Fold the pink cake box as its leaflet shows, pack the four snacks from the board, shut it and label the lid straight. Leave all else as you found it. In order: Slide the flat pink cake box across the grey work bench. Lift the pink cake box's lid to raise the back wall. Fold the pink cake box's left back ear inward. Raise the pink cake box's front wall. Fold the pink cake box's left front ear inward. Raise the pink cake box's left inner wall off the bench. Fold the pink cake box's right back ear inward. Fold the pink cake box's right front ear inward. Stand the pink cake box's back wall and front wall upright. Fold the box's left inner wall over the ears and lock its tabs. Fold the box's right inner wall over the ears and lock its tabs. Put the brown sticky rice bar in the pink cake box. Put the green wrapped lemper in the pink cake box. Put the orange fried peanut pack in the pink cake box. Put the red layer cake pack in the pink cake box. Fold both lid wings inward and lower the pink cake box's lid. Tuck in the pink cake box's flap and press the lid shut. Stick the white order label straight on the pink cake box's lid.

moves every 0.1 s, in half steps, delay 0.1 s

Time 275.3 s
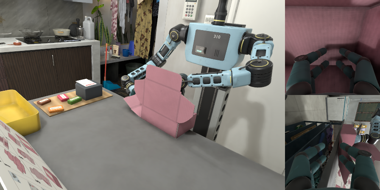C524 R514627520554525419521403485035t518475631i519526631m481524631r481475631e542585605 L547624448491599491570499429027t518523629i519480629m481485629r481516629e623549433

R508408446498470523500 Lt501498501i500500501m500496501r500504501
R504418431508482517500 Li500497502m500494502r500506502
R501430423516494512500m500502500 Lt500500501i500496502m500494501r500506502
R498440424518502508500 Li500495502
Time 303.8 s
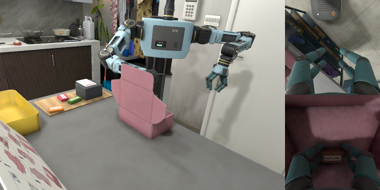C524 R512623451492599493570500428046t518469631i519531631m481535631r481465631e463563511 L613594505480597490598521504034t518525631i519475631m481475631r481524631e673531568

hold
Rt500493500i500507500m500463488r500537488
Rt500487500i500513500m500469491r500531491
Rm500470492r500530492
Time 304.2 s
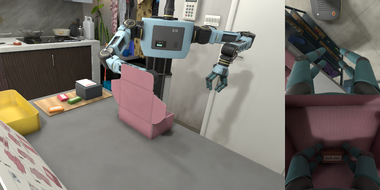C524 R512624451492599493570500428052t518466631i519534631m481536631r481464631e463563511 L613594505480597490598521504034t518525631i519475631m481475631r481524631e673531568

Rm500471493r500529493
Rm500473494r500527494
Rm500474494r500526494
Rm500476494r500524494
Rm500477495r500523495
Rm500479495r500521495
Rm500480496r500520496
Rm500482496r500519496
Rm500483497r500517497
Rm500485497r500516497
Rm500486498r500514498
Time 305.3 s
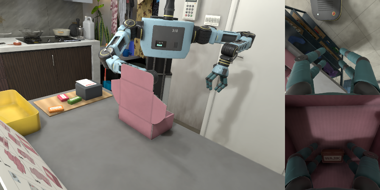C524 R512624451492599493570500428071t518456631i519544631m481537631r481463631e463563511 L613594505480597490598521504034t518525631i519475631m481475631r481524631e673531568

Rm500487498r500513498
Rm500489499r500511498
Rm500490499r500510499
Rm500492499r500508499
Rm500493499r500507499
Rm500495500r500506500
Rm500496500r500504500
Rm500497500r500503500
Rm500498500r500502500
Rm500499500r500501500
Rm500501500r500499500
Rm500502500r500498500
Rm500503500r500498500
Rm500504500r500496500
Rm500505500r500495500
hold
R499494502
